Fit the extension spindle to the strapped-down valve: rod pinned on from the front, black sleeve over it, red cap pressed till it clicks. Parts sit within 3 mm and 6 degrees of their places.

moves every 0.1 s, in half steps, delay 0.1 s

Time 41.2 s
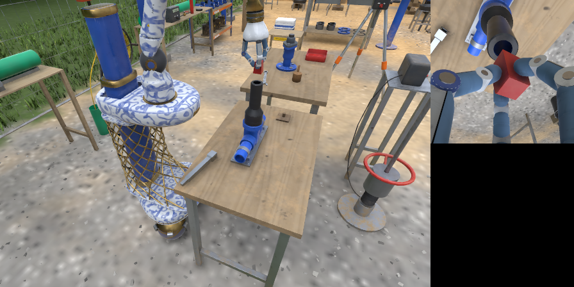C540 R539584472510599496592489462018t500491644i520511645m482509645e457505496

R500528500
R498524500
R498520500
R498518500
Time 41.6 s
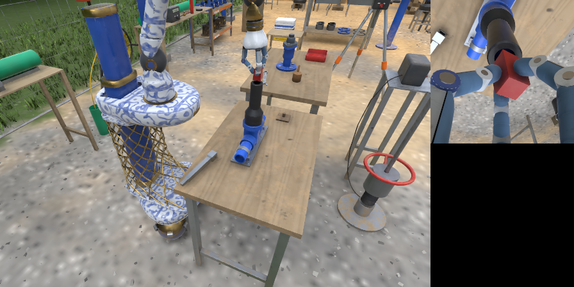C540 R539591472510599496592490462018t500490644i520511645m482509645e458506496

R500510500
Rt499513493i465488477m535490476
hold
hold
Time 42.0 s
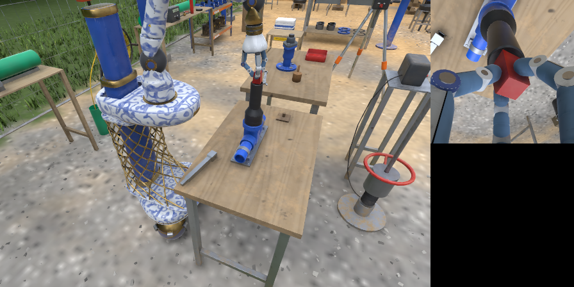C540 R539593472510599496592490462019t500490644i520511645m482509645e459506496

R500494500t499513493m536490475
R500492500
R500494500
R500496500
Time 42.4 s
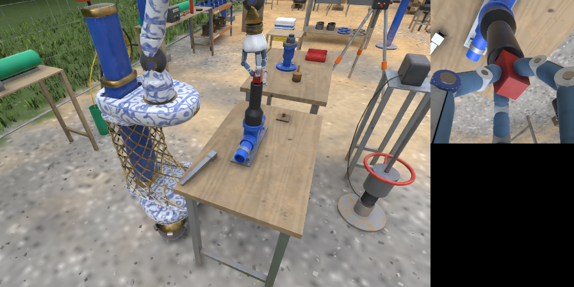C540 R539592472510599496592490462019t500490644i520511645m482509645e459506496

hold
hold
R498480500498500496500t499512493m536491476
R498460500496498492500
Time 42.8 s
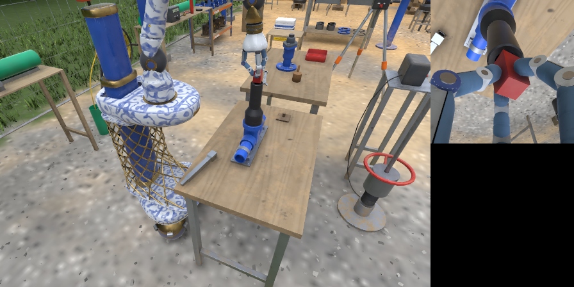C540 R539591472511599496592488462019t500490644i520511645m482509645e457506496

R498450502495498490500t499512493i465489477
R500450502495498490500t499512494
R500454500496498492500t499511494
R498460500496498494500t499511494
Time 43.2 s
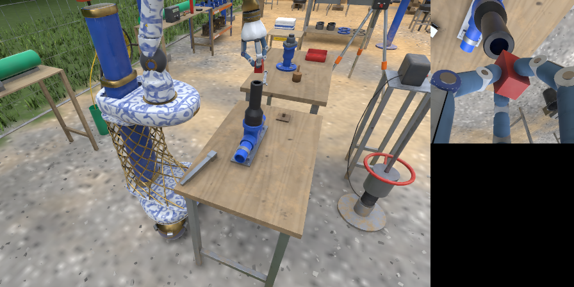C540 R539580472518598492591480464019t500490644i520511645m482509645e451504497

R500476500498498496500t499511494
R500492500t499511494
Rt499511494
Rt499511494
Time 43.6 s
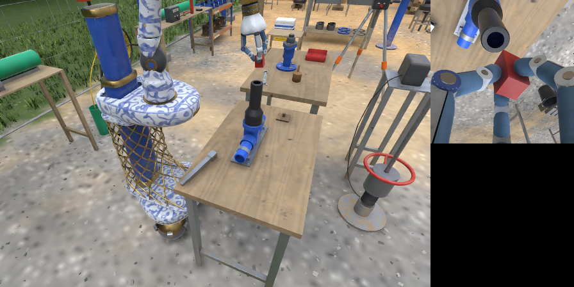C540 R539578472520598492591478465019t500490644i520511645m482509645e449504497

Rt499511494
R500508500504502508500t499511494m536492475
R502516498507506514500t499510494i464490477
R504520498507506516500t499510494
R502518500505504514500t499510494i465490478m536492476
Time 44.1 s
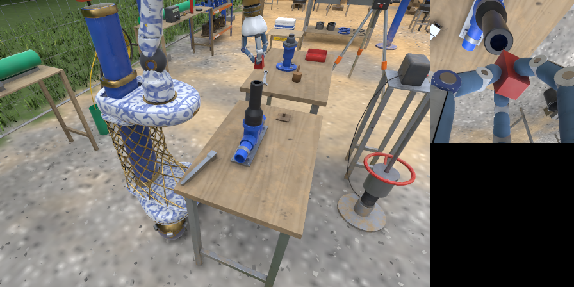C540 R539579472514599494591485462019t500490644i520511645m483509645e453505496

R500518500504502508500t499510495
R498520500t499510495
R498526500t499509495
R498532500t499510495
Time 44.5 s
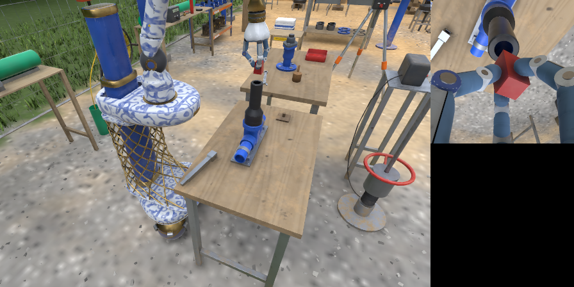C540 R539585472507600497591492460019t500490645i520511645m482509645e459506496

R500528500t499509495
R500522500t499509495
R498524500t499509495
R500524500t499509495i464491478
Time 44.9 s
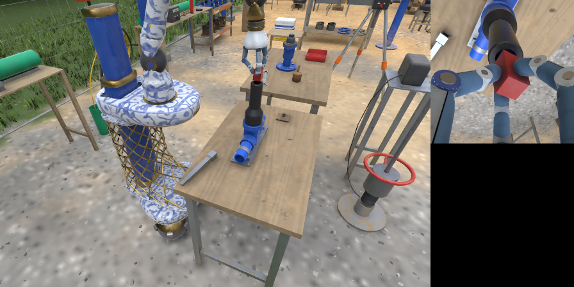C540 R539591472507600497591492460019t500490645i520511645m482509645e460506496

R500514500t499509495
Rt499509495
Rt499509495
Rt499508495
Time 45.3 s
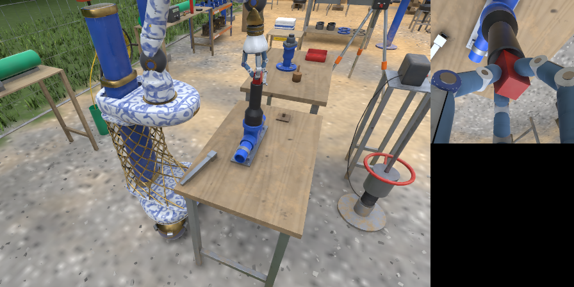C540 R539594472508600497591492460019t500490644i520512645m482509645e460506496

Rt499508495
R498496500t499508495
R498490498t499508496
Rt499509495
R500496500t499509495
Rt499509495m537493475
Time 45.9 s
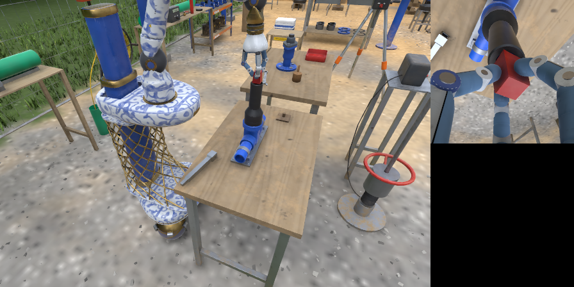C540 R539593472507600497591492460019t500490644i520511645m482509645e460506496

Rt499509495
R500496500500502502500t499508495
R500494500504504508500t499508495
R502490500507504514500t499508496i464490477
R502490498507504516500t499508496
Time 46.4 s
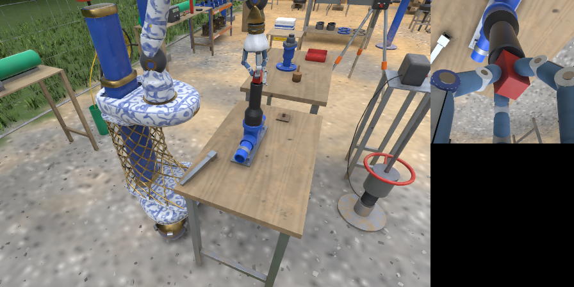C540 R538592472503600498591497458019t500490644i520511645m482509645e464508496

R502492500507504514500t499508496
R500494500506504508500t499508496
Rt499508496
Rt499508496
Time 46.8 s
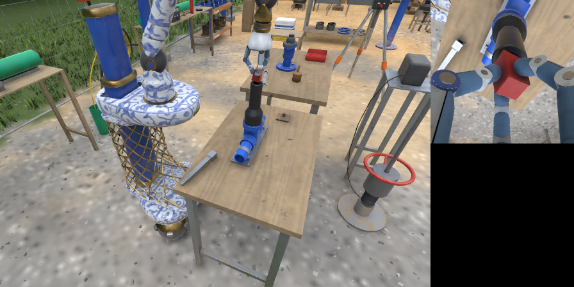C540 R539591472494600503589507456019t500490644i520511645m483509645e468509495

Rt499508496
Rt499508496
Rt499508496
Rt498508495
R500500500t498508495
Rt498508496
Rt498508496
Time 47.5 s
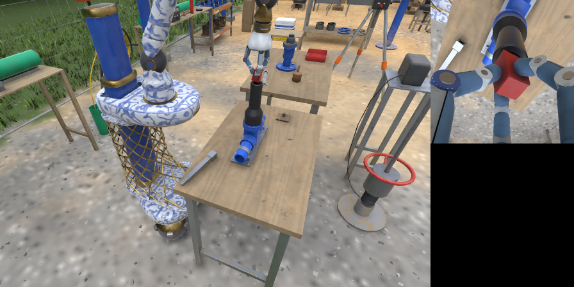C540 R539591472494600503589507456019t500490644i520511645m483509645e468509495

Rt498508496
Rt498508496
R500500498t499504498i481493491m521494489
R500504498t500500499i499500500m501500500
R500504500t500499500i501500500m499501500
Rt500499500i501501500m499501500
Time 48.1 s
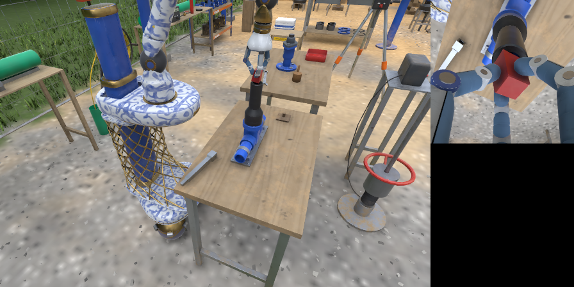C540 R539592472494600503589507456022t500489645i521512646m481510646e468509495

Rt500498500i501501499m499501499
R500494500t500497500i501502500m498501500
R500478500t500486501i507505500m492505500
R498456500t500480502i512508501m488508501
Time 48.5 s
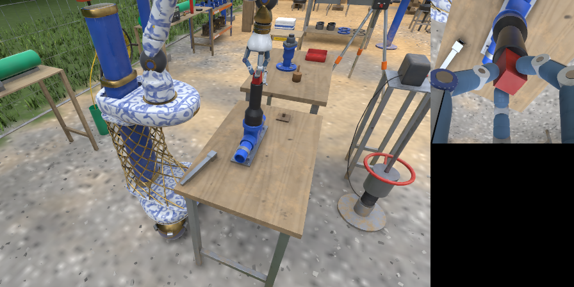C540 R539590472494600503589506456026t500486645i523513645m479511645e468509495

R496430502t500477502i516509501m484510501
R490408505t500478501i517510501m483510501
R486410507t500484500i513507500m487508500
R484428507i507504500m494504500
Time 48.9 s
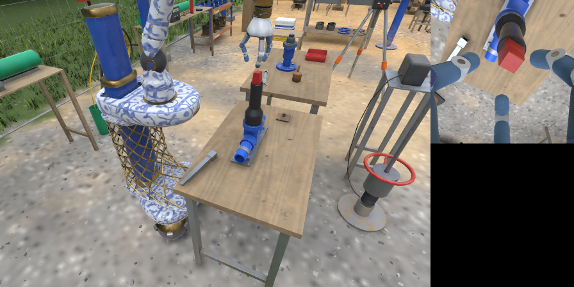C540 R537574473495600503589506456072t500458647i540523647m462522647e463507495

R488454505500500502500i501501500m499501500
Ri498499500
R500496500
hold
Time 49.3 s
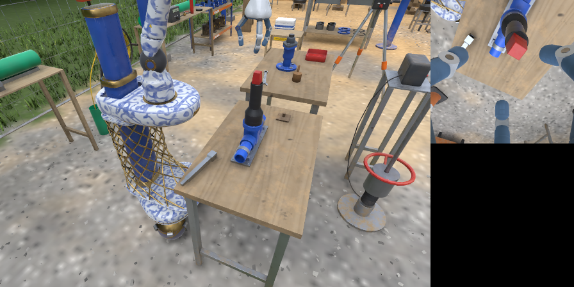C540 R535566474494600503589506456081t500453647i543525647m458524647e462507495

Ri499499500
R504508498t500505500i496497500m504498500
R510522495498498498500
R516538493496496494500t500505500i496498500m504498500
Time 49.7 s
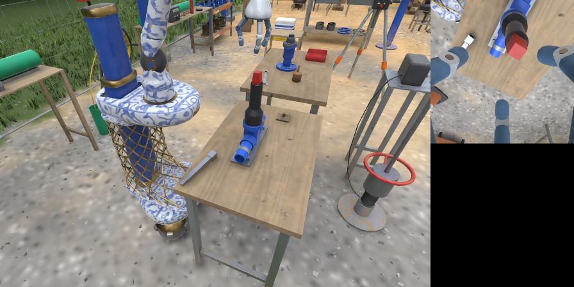C540 R536567473494600502589506456076t500455647i541523647m460523647e463507495

R521550491496496492500t500505500i495498500m504498500
R521548491498498494500t500505500i495498500m504497500
R517538491498498494500t500505500i496497500m504497500
R510524495t500505500i496497500m504497500
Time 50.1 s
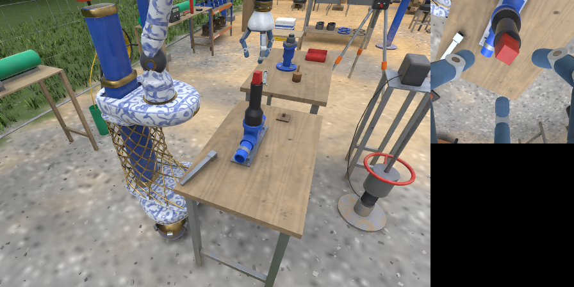C540 R540576471498600501591502458066t500460647i536521647m464521647e464508495

Rt500505500i496497500m505498500
Rt500505500i495497500m505498500
Rt500505500i495497500m505498500
Rt500505500i495497500m505497500
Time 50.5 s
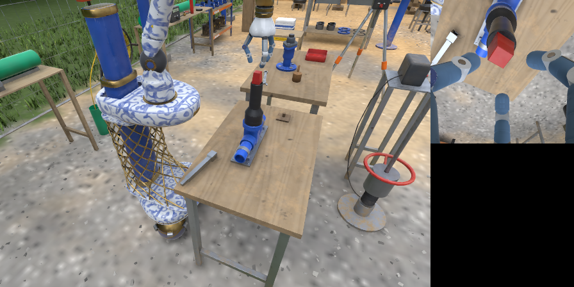C540 R541579471500600500591500458054t500466647i531518647m469518647e465508495

Rt500505500i495497500m504497500
Rt500505500i495497500m504497500
Rt500505500i495497500m505497500
Rt500505500i495497500
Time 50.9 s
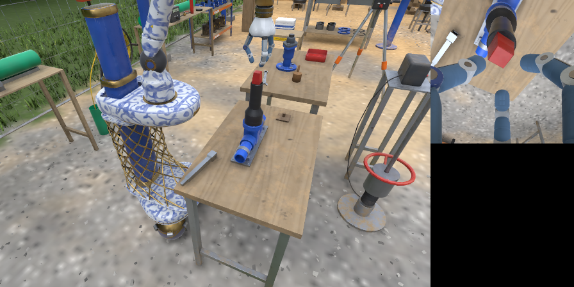C540 R541579471500600500591500458040t500474647i525514647m475514647e465508495

Rt500505500i495497500m505497500
Rt500505500i495497500m505497500
Rt500505500i495497500m505497500
Rt500505500i495497500m505497500
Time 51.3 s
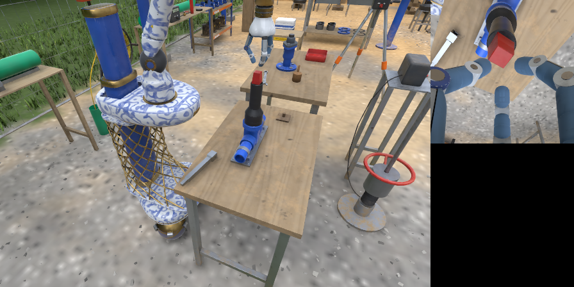C540 R541579471500600500591500458027t500480647i519511647m480511647e465508495

R500502500t500505500i495497500m505497500
R498516500t500505500i495497500m505497500e502500508
R496532500t500505500i495497500m505497500
R498536498t500505500i495497500m505497500
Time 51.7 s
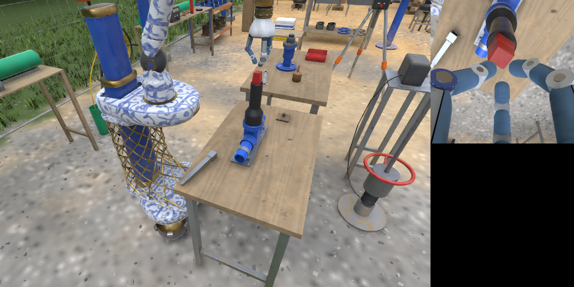C540 R541582471500600500591500458014t500486647i513508647m486508647e465508496

R498532498t500505500i495497500m505497500
R498524500t500505500i495497500m505497500
R500520500t500505500i494497499m505497499
R498526500t500505500m506498499
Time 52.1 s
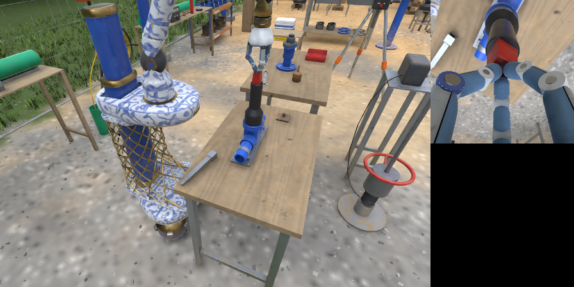C540 R541587471500600500591500458004t500491647i510505647m490505647e466508496

R498534500i494498499m506498499
R500536500
Rt500509495i488493493m511494493
R504502498500500500500t500519488i476486482m523487483
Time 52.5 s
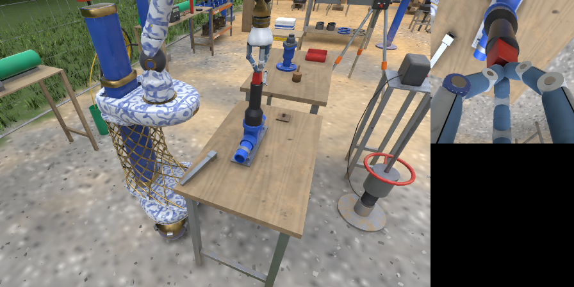C540 R541587471502600500591498458001t500494647i509505647m491504647e465508496

Rt500527481i466481471m532482471
Rt500526481i468481471
hold
Rm530481472
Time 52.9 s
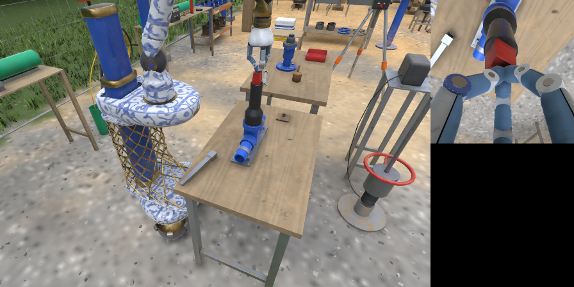C540 R541587471502600500591499458000t500497646i505505646m494505646e465508496

R500494500500500502500
R498484502
R498482502500500502500i470481472
R498488500
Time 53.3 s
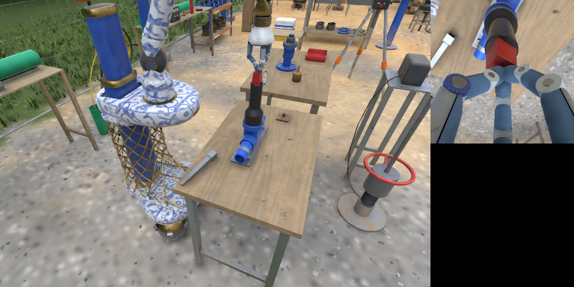C540 R541585471501600500591499458000t500497646i505505646m494505646e465508496

hold
R500500500
hold
Rt500522484i472482475m528483475
Rt500519487i476485480m524486480
Rt500507492i487491488m513492488
Rt500485499i508504498m492504498
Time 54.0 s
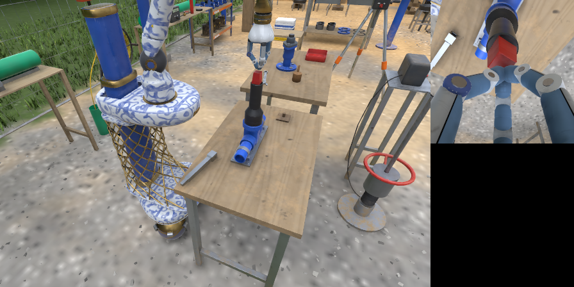C540 R541584471500600500591500458000t500496646i505505646m494505646e465508496

Rt500475501i523513501m477513501
Rt500472502i524515503m477515503
Ri518511503m482511503
hold
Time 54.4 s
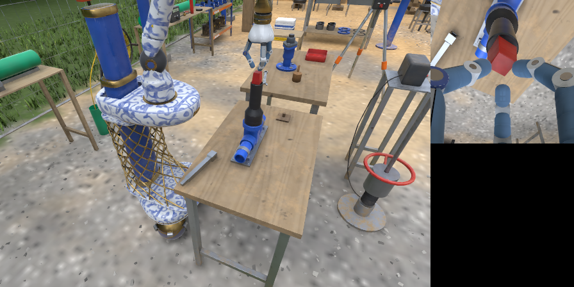C540 R541584471500600500591500458036t500474646i522514646m478514646e465508496

Rt500498500i502501500m498501500
hold
Ri500499500m500499500
Rm500499500
Rt500501500
Ri499499500m501499500
R500504500
R498522500
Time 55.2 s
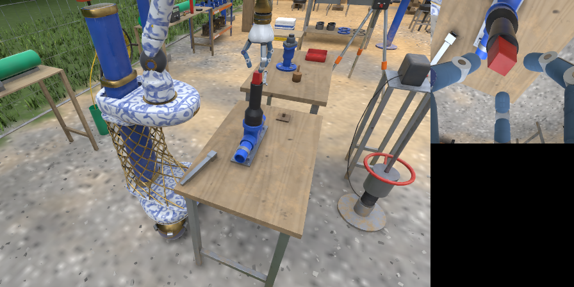C540 R541585471500600500591500458051t500466646i529517647m471517647e465508496

R496538502
R498540502
R498532502
R498518500
